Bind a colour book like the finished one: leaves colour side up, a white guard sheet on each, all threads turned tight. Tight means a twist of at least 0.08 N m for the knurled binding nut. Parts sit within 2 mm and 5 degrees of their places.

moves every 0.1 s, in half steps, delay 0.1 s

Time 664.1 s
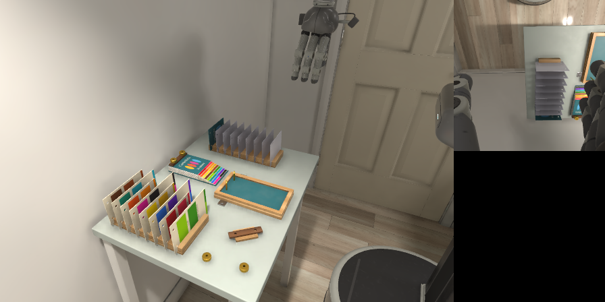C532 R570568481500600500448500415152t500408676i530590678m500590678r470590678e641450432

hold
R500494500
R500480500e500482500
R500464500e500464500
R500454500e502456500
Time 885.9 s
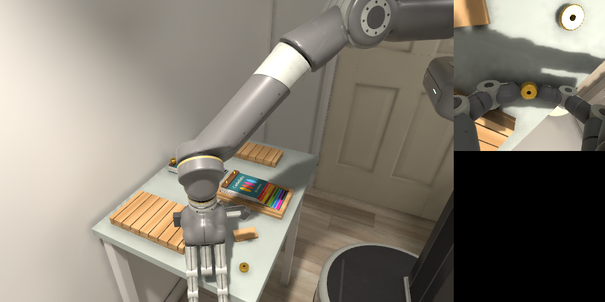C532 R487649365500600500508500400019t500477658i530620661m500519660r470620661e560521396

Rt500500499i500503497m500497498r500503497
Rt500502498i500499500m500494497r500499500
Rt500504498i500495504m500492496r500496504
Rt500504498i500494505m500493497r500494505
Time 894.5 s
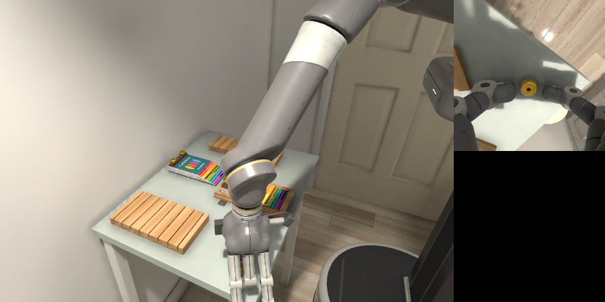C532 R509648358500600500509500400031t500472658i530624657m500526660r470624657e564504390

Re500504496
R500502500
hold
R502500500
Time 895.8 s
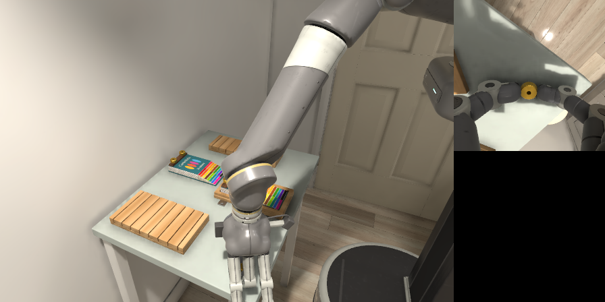C532 R509649358500600500509500400019t500477658i530624657m500519660r470624657e565504389

Rt500502497i500493506m500493496r500493506
Rt500504497m500492496
Rt500504498i500492506r500492506
Rt500505499i500492506m500493498r500492506
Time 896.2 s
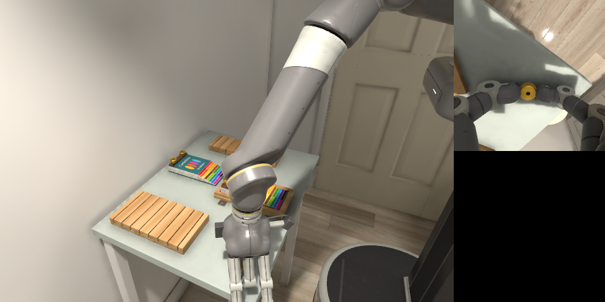C532 R510649358500600500509500400017t500477657i530618663m500517659r470618663e565504389

R500498500i500492506r500492506
R500492500i500492505m500493497r500492505
R500484500t500506498i500492505m500492496r500492505
R500474500i500492505r500492505
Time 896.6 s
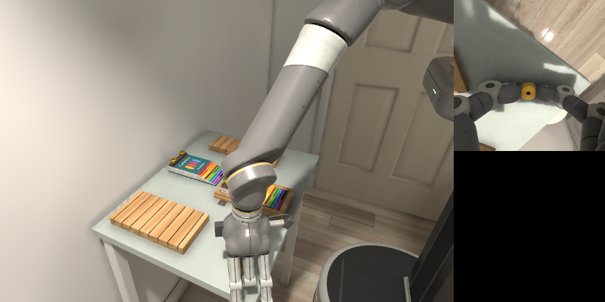C532 R509648358500600500509500400016t500478657i530608670m500517660r470607670e565503389

R500468504500502498500i500492505r500492505
R500468524500510498500i500492504m500491496r500493504
R500476548498520498500
R498480572498532498500
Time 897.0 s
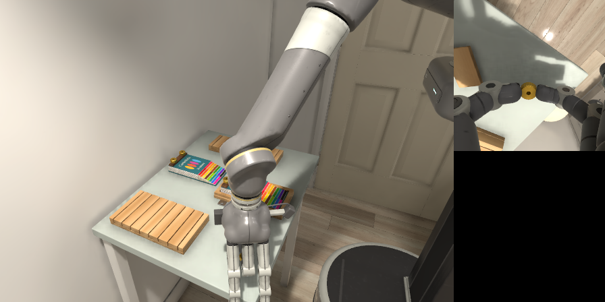C532 R509641363500600499501499400016t500478657i530598675m500517660r470600675e565496393

R498480589498538498500i500496501r500498500
R497480597498540498500
R499480597500540498500i500498501r500498501
R499480597500540496500r500497501
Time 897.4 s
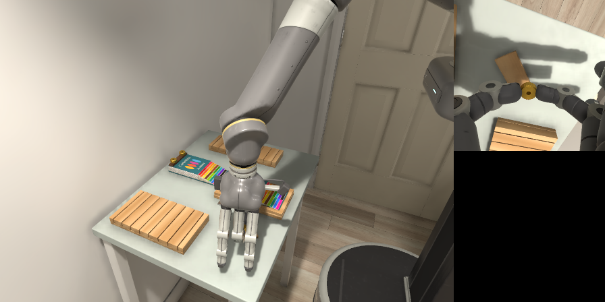C532 R509637383501600498471498404016t500478657i530595676m500517660r470597675e565489404

R497480597500540498500
R497482599502540498500
R495482597502540498500
R494484595502540498500
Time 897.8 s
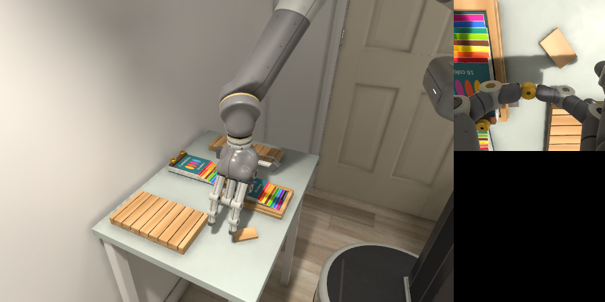C532 R508633405502600498443499418016t500478657i530595676m500517660r470594676e566485415

R495486597504540500500
R494490595504540500500
R492496593502540500500e499502530
R491502583502538502500
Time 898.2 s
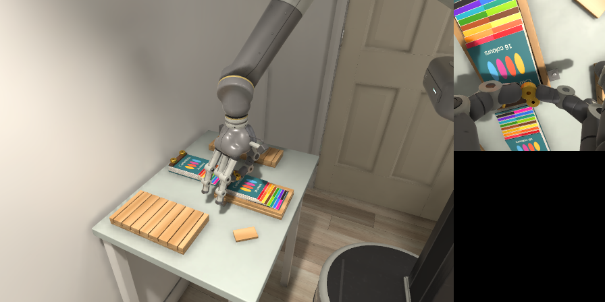C532 R507631426502600499420501440016t500478657i530595676m500517660r470594676e566483423

R492510571502532502500
R496518551502522502500
R499520530502512502500
R499514512
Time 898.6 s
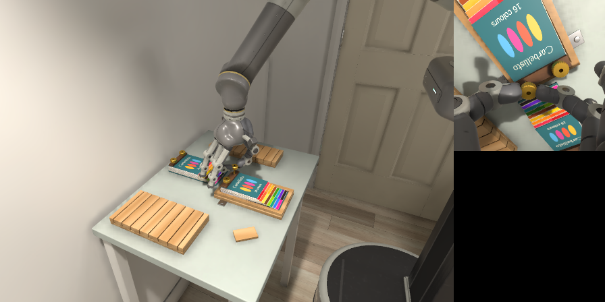C532 R506634437500600500411500454016t500478657i530595676m500517660r470594676e565486427

R498504504500502500500
hold
hold
R502502498
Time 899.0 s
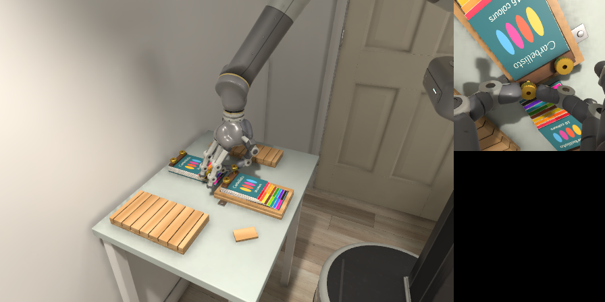C532 R506635438500600500410500456016t500478657i530595676m500517660r470594676e565487428

R502506498
R500506500
R500506500
R500506500
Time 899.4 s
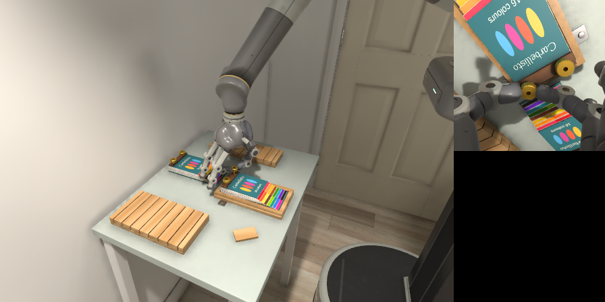C532 R506636438500600500410500456016t500478657i530595676m500517660r470594676e564488427

R500508500
R500506500
R502506500
hold
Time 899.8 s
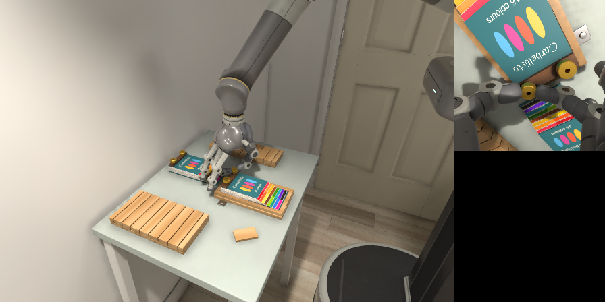C532 R506637438500600500410500456016t500478657i530595676m500517660r470594676e564489427

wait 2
Rt500502499m500495498
Rt500500499m500499500
Rt500498500m500501500
Rt500497500m500503500
Rt500496500m500504500
Rt500495500i500509496m500506500r500509496
Rt500497500i500519490r500519490
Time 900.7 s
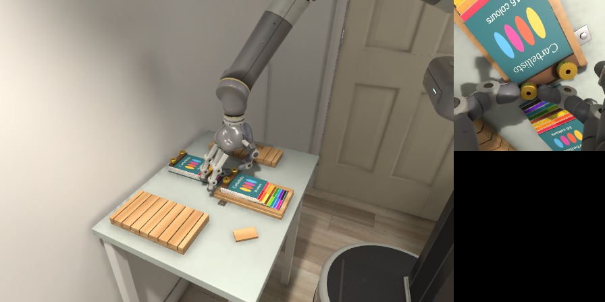C532 R506638438500600500410500456023t500475657i530595676m500521660r470594676e564489427

Ri500519489r500520489
Ri500515490r500518488
Ri500510492r500513490
R500494500i500510492r500509492
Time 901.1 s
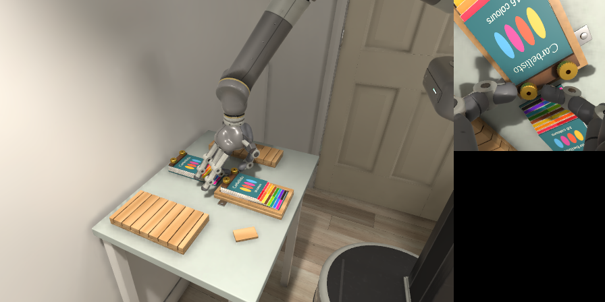C532 R506638438500600500410500456029t500472657i530616665m500525660r470617664e564489427

R500486500i500507494
R500476500r500503497
R500468502i500502498
R498460502
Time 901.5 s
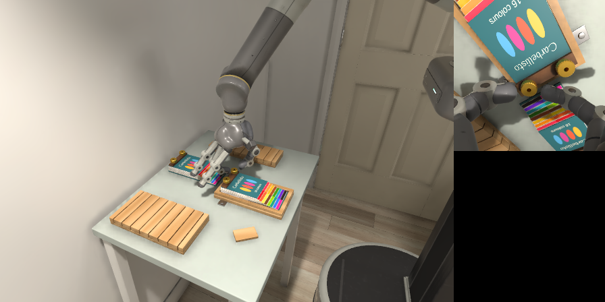C532 R506634438500600500410500456029t500472657i530624658m500525660r470624657e565485427

R500454500
R500462498
R500482500
hold
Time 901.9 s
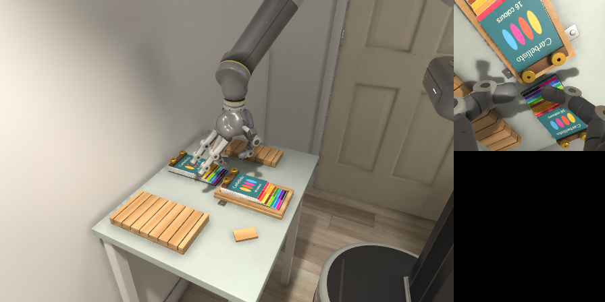C532 R506626438500600500410500456029t500472657i530625657m500525660r470624657e568481427

R500502500
hold
hold
hold
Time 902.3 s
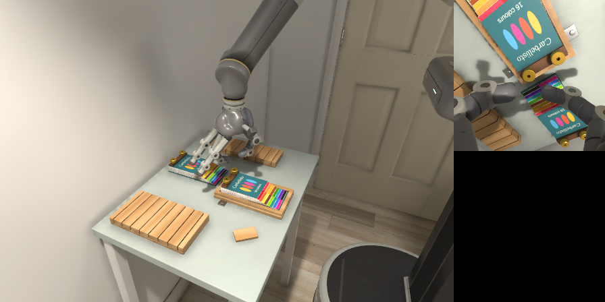C532 R506626438500600500410500456029t500472657i530625657m500525660r470624657e568480427

hold
R500502500
hold
R500500500
hold
Rt500500501
Rt500493508m500508507
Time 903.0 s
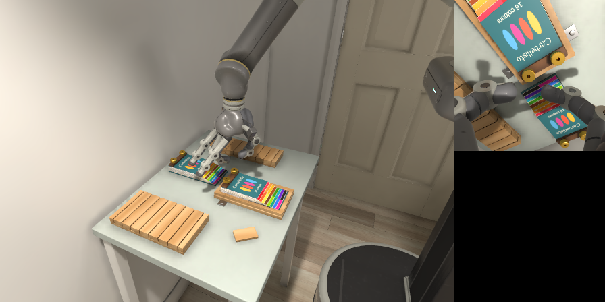C532 R506626438500600500410500456029t500472658i530625657m500525660r470624657e568481427

Rt500474519m500528518
Rt500450520m500550519
Rt500447512m500555510
Rt500462502
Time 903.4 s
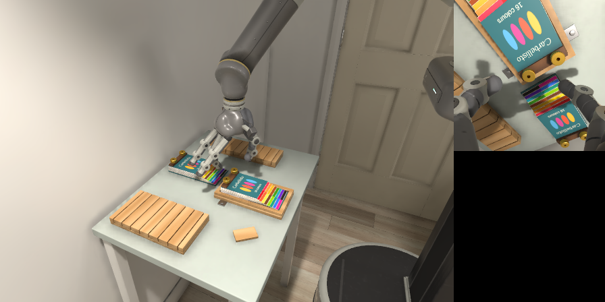C532 R506626438500600500410500456099t500440679i530625657m500562680r470624657e568481427

Rt500481497m500519497
Rt500489496
Rt500494498
R500500500500498500500t500501499m500496500
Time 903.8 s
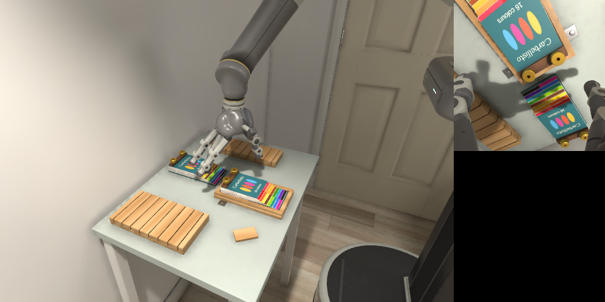C532 R506626438500600500410500456152t500409676i530625657m500590678r470624657e568481427

R500500500500488500500t500511500m500488500
R500500500500478500500
R500498502500474500500t500510499m500490499
R500498500500474500500t500507499m500490499
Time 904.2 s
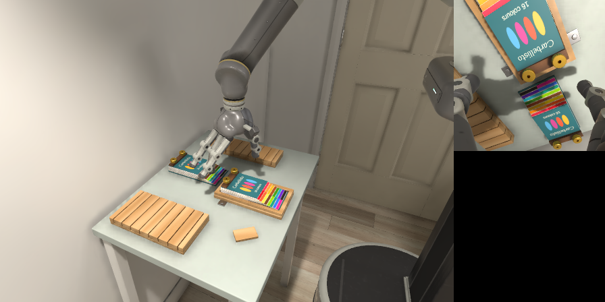C532 R506626438500600500417500444134t500420677i530625657m500577678r470624657e568481429

R500500498500474500500t500507500m500489500
R500500500500474500500t500506500m500488500
R502500500500474500500t500507499m500487500
R502500500500474500500t500507499m500488500
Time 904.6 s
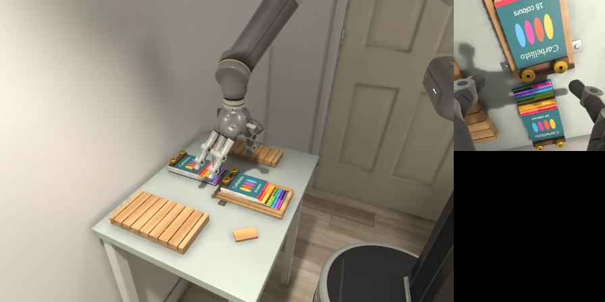C532 R506626438500600500431500428112t500428676i530625657m500563678r470624657e568480431

R500500500500474500500t500508499m500488500
R500500500500474500500t500508500m500488500
R500500502500476500500t500509500m500488500
R500500500500474500500t500509500m500488500
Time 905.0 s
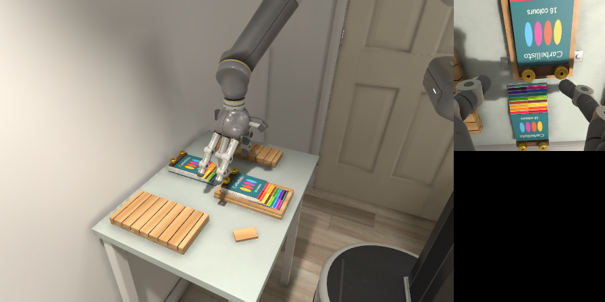C532 R506626438500600500446500416089t500436676i530625657m500549678r470624657e568480433

R500500498500474500500t500510500m500488500
R500500500500474500500t500510500m500488500
R502500500500474500500t500510500m500488500
R502500502500474500500t500512500m500488500
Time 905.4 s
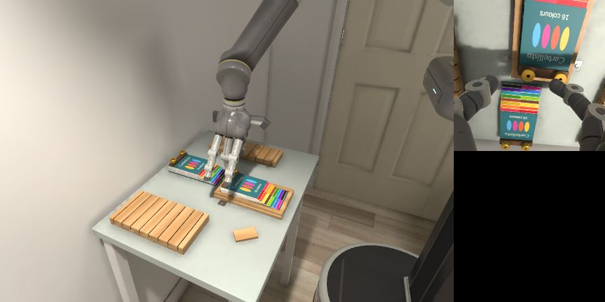C532 R506626438500600500465500406064t500447676i530625657m500535678r470624657e569480435

R500500500500474500500t500512500m500489500
R500500500498476500500t500512500m500495500
R500502500500474500500t500512500m500496500
R500502500500474500500t500512500
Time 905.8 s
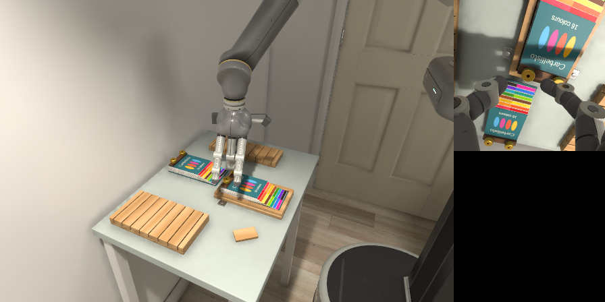C532 R506626438500600500485500401042t500460676i530625657m500525678r470624657e569481438

R500500498500474500500t500512500
R500500502500474500500t500501500m500498500
R500500502500474500500t500502499i500498502m500494498r500498502
R500500500500474500500t500503500i500501500m500499500r500501500
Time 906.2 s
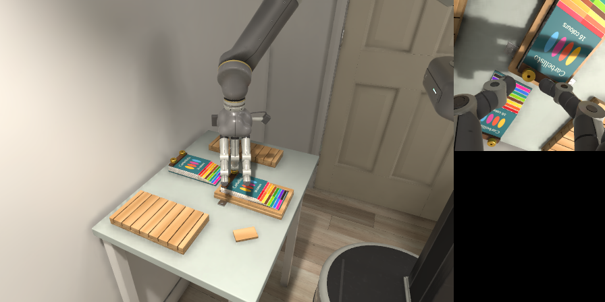C532 R506626438500600500505500400032t500468676i530624657m500522678r470624657e569481440

R500500500500474500500t500505500m500501500
R502500500500474500500
R500500500500474500500t500500501m500501500e500502502
R500502500500476500500t500502499i500499501m500495499r500498502
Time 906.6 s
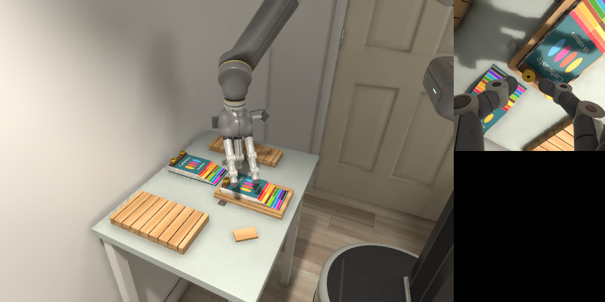C532 R506626438500600500525500403028t500472676i530624657m500523678r470625657e570482442

R500502500500474500500t500503500i500500499m500501500r500499500
R500500502500474500500t500504499i500499500m500496499r500499501
R500500500500474500500t500502500i500502498m500503501r500501499
R500502500500474500500i500503497r500504496
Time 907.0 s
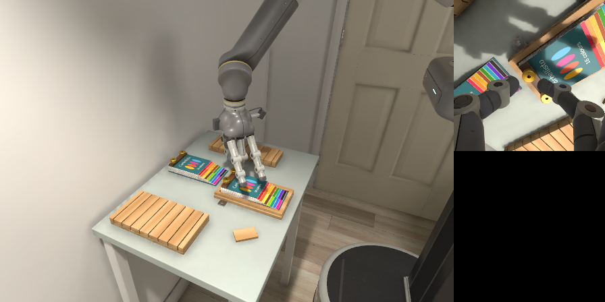C532 R506627438500600500542500409023t500474675i530620661m500521677r470622660e570482443

R500502500500474500500i500503497r500502498
R500502500500474500500i500505496r500502498
R502502500500474500500r500503497
R502502500500474500500i500505496
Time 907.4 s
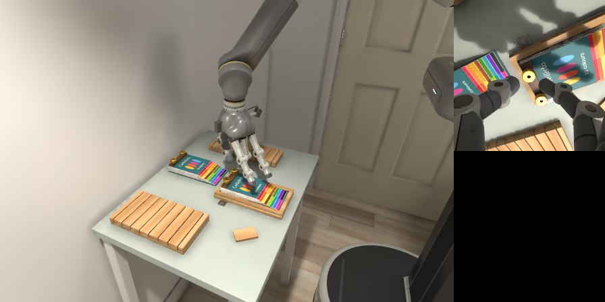C532 R506627438500600500562500421026t500474676i530622660m500523678r470622659e570483446

R500502500500476500500i500504496
R500502500500474500500i500502498
R500502500500474500500
R502502500500474500500
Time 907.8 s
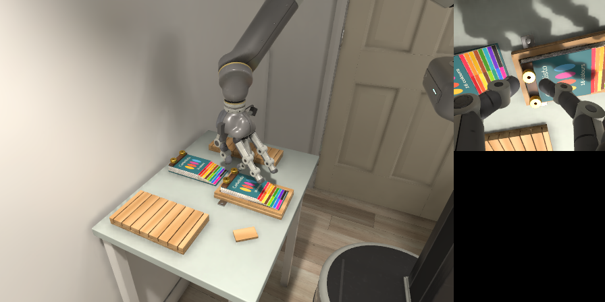C532 R506628438500600500576500435026t500474676i530625657m500523678r470622659e570484448

R500502502500474500500
R500502502500474500500
R500504500500474500500
R500504498500474500500
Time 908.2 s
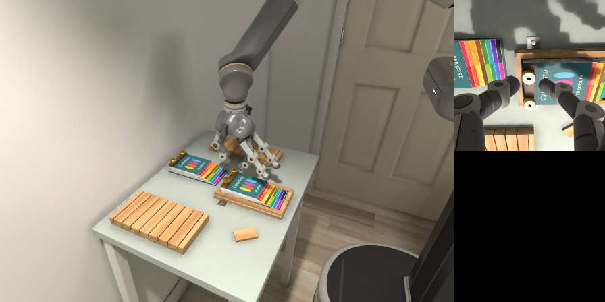C532 R506628438500600500588500452026t500474676i530625657m500523678r470622659e570485450

R500502500500474500500
R500504502500476500500
R500512502500486500500
R500518500
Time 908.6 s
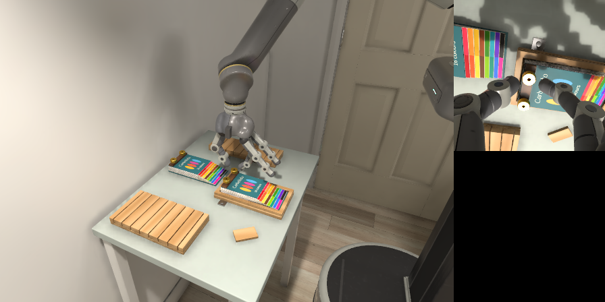C532 R506629438500600501594500467026t500474676i530625657m500523678r470622659e570486451

R500518498
R500514498
hold
hold
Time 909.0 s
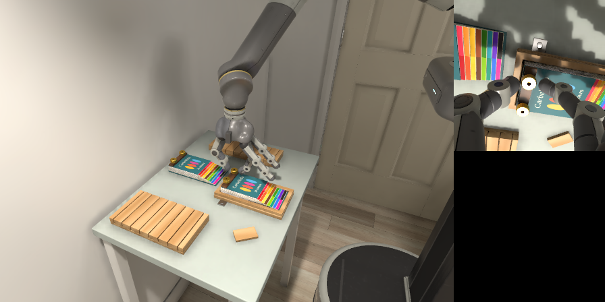C532 R506633438500600501595500467026t500474676i530625657m500523678r470622659e569489451

hold
Rt500503500m500496500r500503498
Rt500504500m500495500
Rt500504500m500495500
R500500502500510500500t500504500m500496500
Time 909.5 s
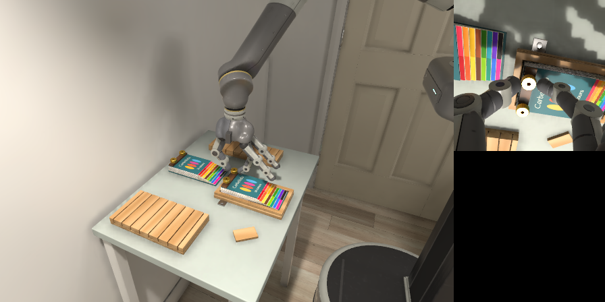C532 R506633438500600501595500467019t500477676i530625657m500520678r470624657e569489451

R500500500500548500500t500501500m500497499
R500500500500590500500t500503499i500496503m500492497r500497503
R500500500500608500500t500506497i500493506m500488495r500493506
R500500500500612500500t500508497i500493506m500487495r500493506e492490459
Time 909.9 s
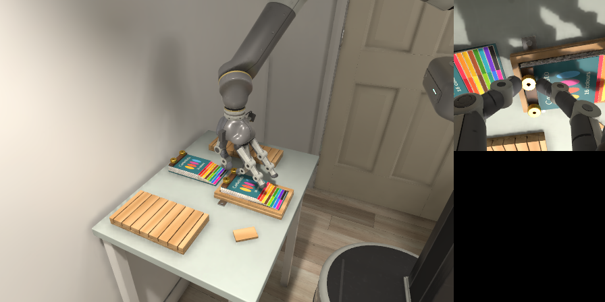C532 R506633438500600500569500428017t500478676i530623658m500518678r470623658e568488448

R500500500500612500500t500508497i500492506m500487495r500492506
R500500500500612500500i500492506r500492506
R500500500500612500500i500492506r500492506
R500500500500612500500i500492505r500492505
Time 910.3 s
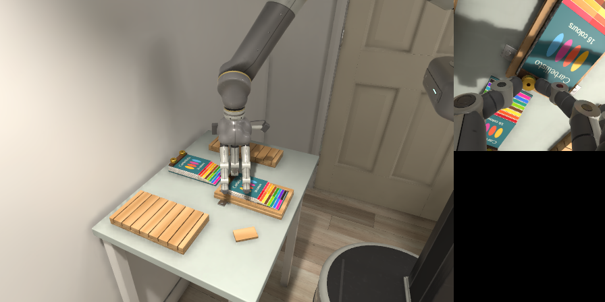C532 R506633438500600500479500402016t500478675i530613667m500517678r470613667e566486437

R500500500500612500500i500492505r500492505
R500500500500612500500i500492505r500492505e496498450
R500500500500612500500i500492505r500492505
R500500500500612500500i500492504r500492504
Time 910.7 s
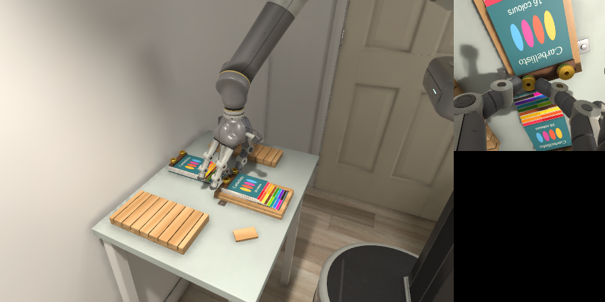C532 R506633438500600500412500453015t500478675i530603673m500517678r470603673e565486427

R500500500500612500500
R500500500500610500500
R500500500502610500500i500496501m500488496r500497501
R500500500502612500500
